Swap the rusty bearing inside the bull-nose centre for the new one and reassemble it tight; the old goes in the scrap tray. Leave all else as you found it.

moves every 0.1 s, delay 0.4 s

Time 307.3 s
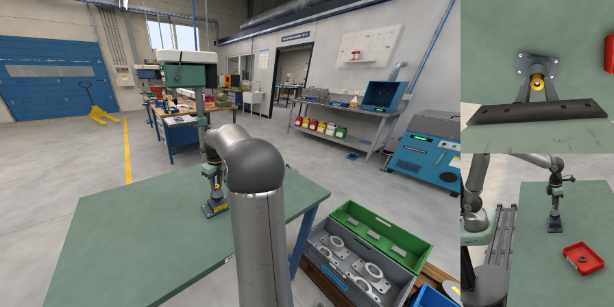C527 R482615391500600500576500565027e506536306

R500500500500477500510e506500502
R500500500500454500500
R501500500500446500500
R499500499500446500500
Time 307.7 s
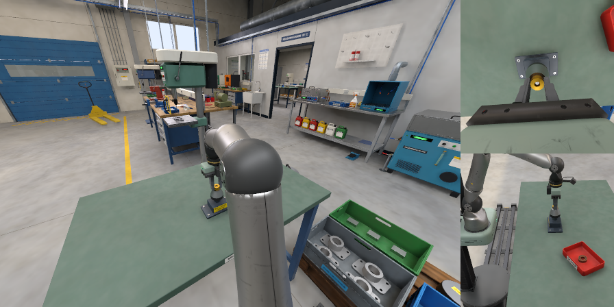C527 R482615391500600500586500550027e505536306

R500500500500446500500
R500500500500446500500
R500500500500446500500
R500500500500445500500
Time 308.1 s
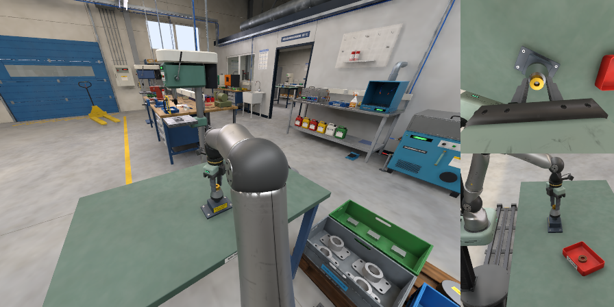C527 R482615391500600500539500592037e508536307

R500500500500445500500
R500500500500446500500
R500500500500446500500e508502504
R500500500500446500500
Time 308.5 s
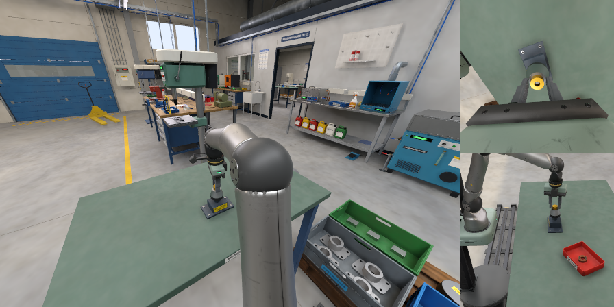C527 R482615391500600500459500591037e509537307

R500500500500446500500
R500500500500446499500
R500500500500446499500
R500500500500446500500
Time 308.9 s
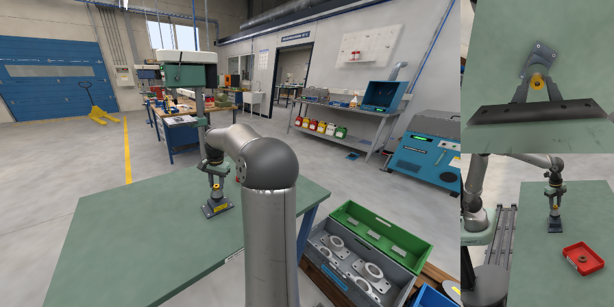C527 R482615391500600500405500532037e512537308

R500500500500446500500
R500500500500446500500e510502504
R500500500500446500500
R501500500500446500500
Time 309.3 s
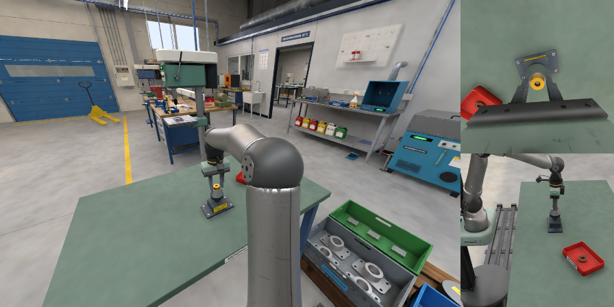C527 R482615391500600500412500452037e515537309

R499500500500445500500
R500500500500446500500
R500500500500446500500
R500500500500446500500
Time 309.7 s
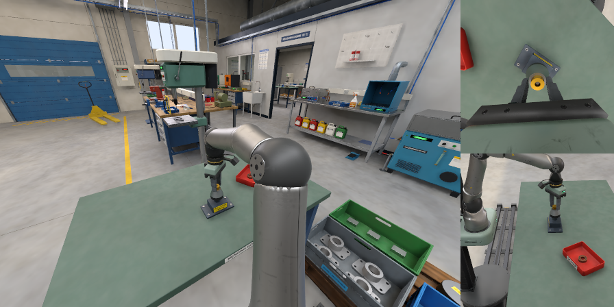C527 R482615391500600500475500403037e518538310

R500500500500446500500e513504506
R500500500500446500500
R500500500500446500500
R500500500500449500500
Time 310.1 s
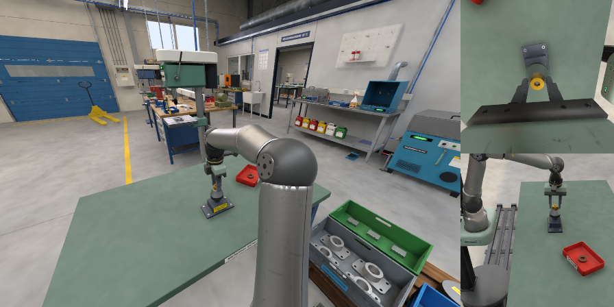C527 R482615391500600500554500416037e521539312

R500500500500469500500
R500501500500493500463
R500500500500521500500
R500500500500544500500
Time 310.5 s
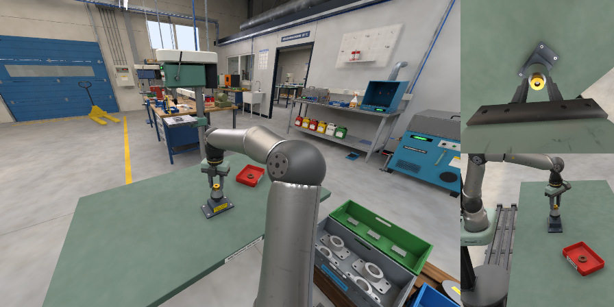C527 R482615391500600500598500482037e527540314

R500500500500553500500
R500500500500554500500
R500500500500554500500
R500500500500554500500e493497497
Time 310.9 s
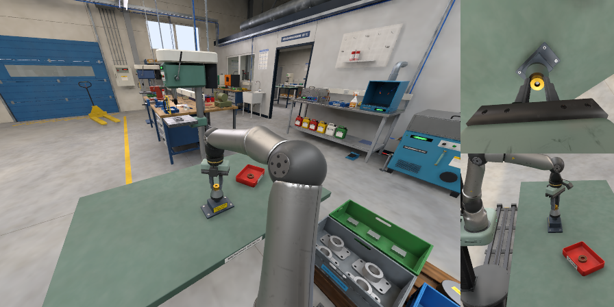C527 R482615391500600500597500477027e528541315

R500500500500555500500
R500500500500555500500
R500500500500554500500
R500500500500554500500
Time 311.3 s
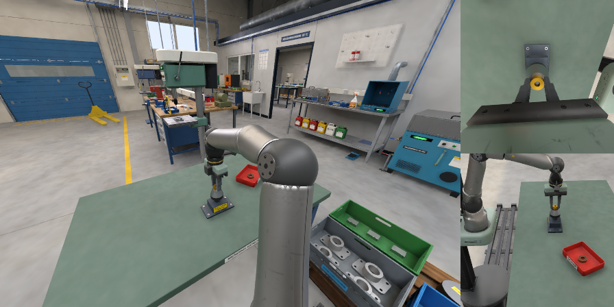C527 R482615391500600500558500419027e522539312

R500500500500554500500
R500500500500555500500
R500500500500555500500
R500500500500554500500
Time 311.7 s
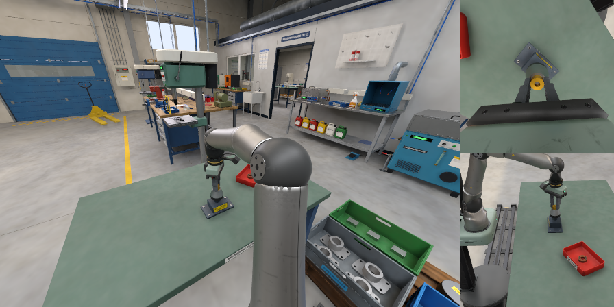C527 R482615391500600500470500405027e519538310

R500500500500554500500
R500500500500554500500e497500499
R500500500500554500500
R500500500500555500500
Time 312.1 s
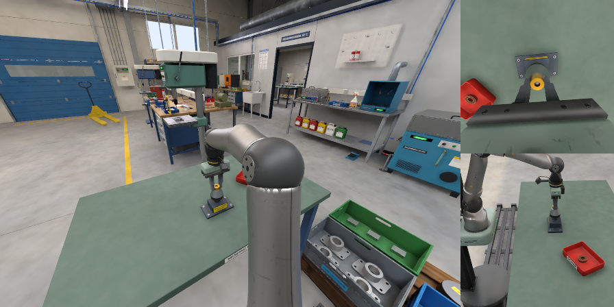C527 R482615391500600500409500458027e515537309

R500500500500555500500
R500500500500555500500
R500500500500555500500
R501500501500555500500
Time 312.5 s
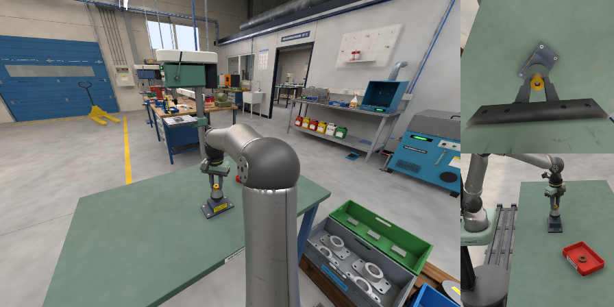C527 R482615391500600500407500537027e513537308

R501500500500556500500
R500500500500555500500
R499500500500556500500
R500500500500554500500
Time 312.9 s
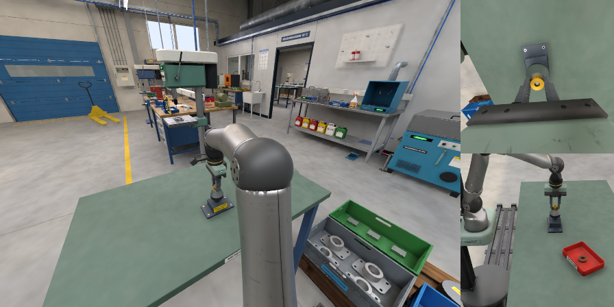C527 R482615391500600500463500593028e510537307

R500500500500546500500
R500500500500536500500e500500500
R500500501500520500500
R500500500500507500500
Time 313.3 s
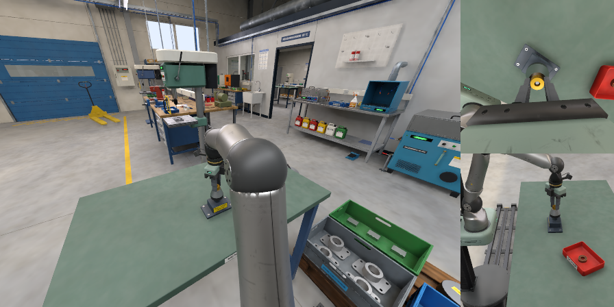C527 R482615391500600500544500590028e507537307

hold
hold
R500500500500501500524
hold
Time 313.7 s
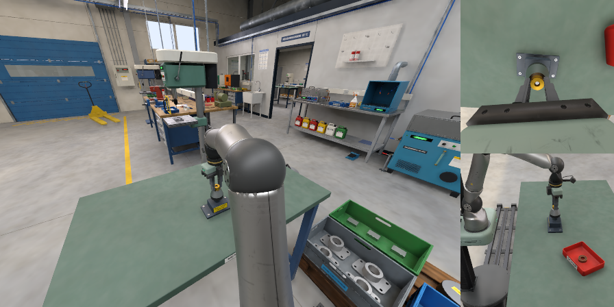C527 R482615391500600500576500564027e507537306

hold
hold
R500498500
R500488500
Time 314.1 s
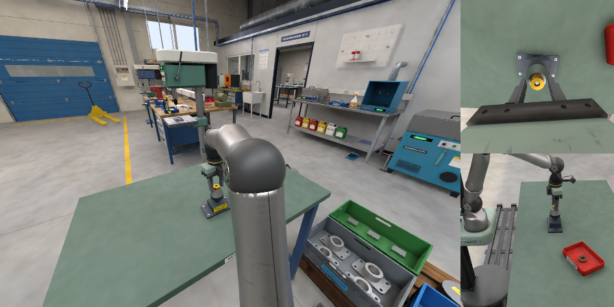C527 R482615391500600500577500564050e507536306

R500478499502500501500
R501475496509500502500
R502477493514500504540
R503481490517500505540
R504485489517500505540
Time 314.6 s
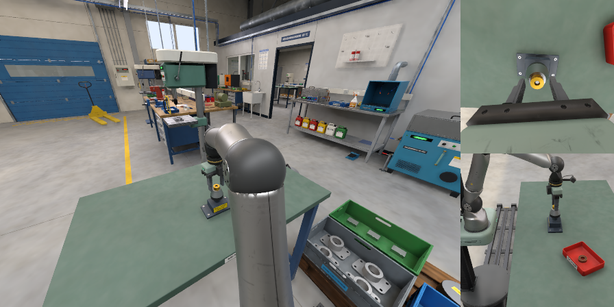C527 R482613391500600500577500563051e507536306

R503486487517500505520
R503488488517500504500
R504488487517500504500
R504488486517500505500
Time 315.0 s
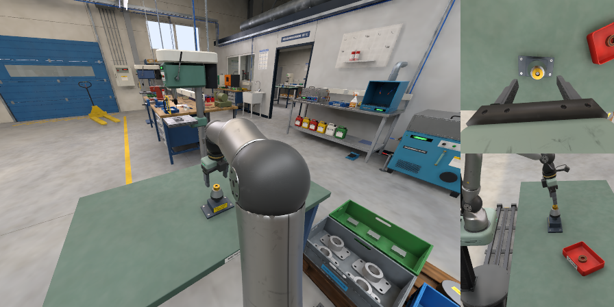C527 R483603389495598519578492563090e510532291

R504488486515500504500
R503489487511500503500
R502492490507500502500
R502495492504500501500
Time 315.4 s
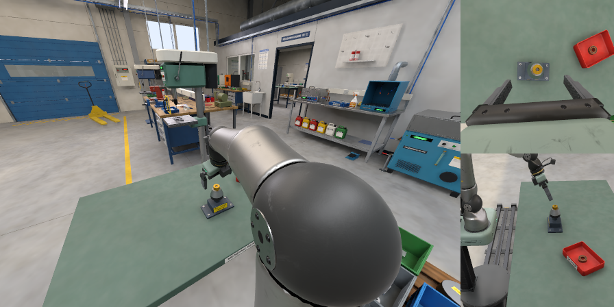C527 R485598383488589543578482559110e515529272

R501497496
R501499499
hold
hold
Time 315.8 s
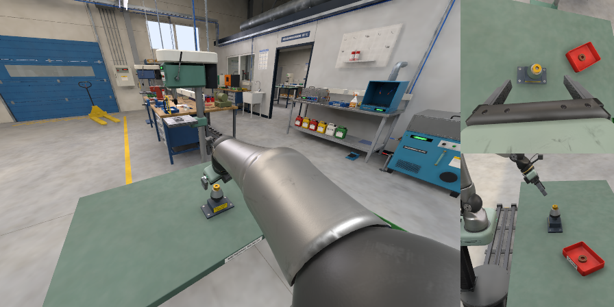C527 R486593378484580558580475555110e518530257

hold
hold
hold
hold
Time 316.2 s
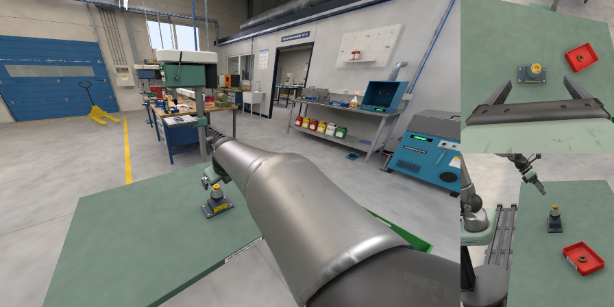C527 R486592376484579560580475555110e519531255

hold
hold
hold
hold
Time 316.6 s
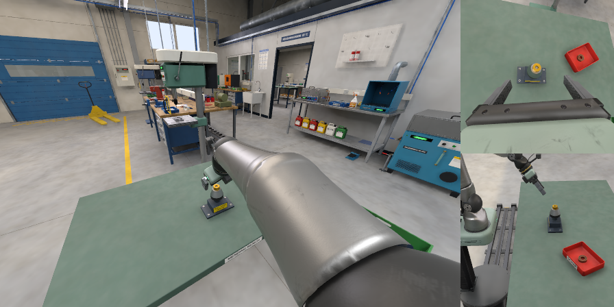C527 R486592377484579559580475555110e519531255

hold
hold
